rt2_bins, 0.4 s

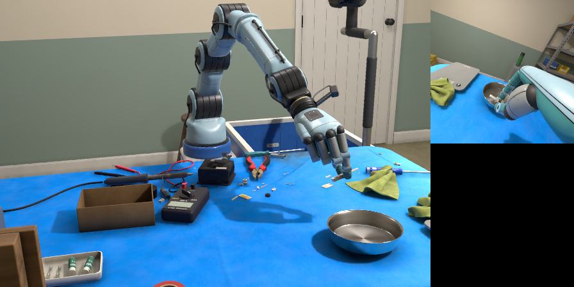R 99 943 117, -27 32 -91, 12 95 30, 1, tips 18 42 148, 19 69 150, 8 53 75, -12 51 67, -26 49 60. Camera 562 1871 497, -17 -94 -29, -98 19 -3

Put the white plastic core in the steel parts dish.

0 133 179 124 137 128 149 255 128 128 128 128 128 128 128 128 128 128 128 128 128 128 128
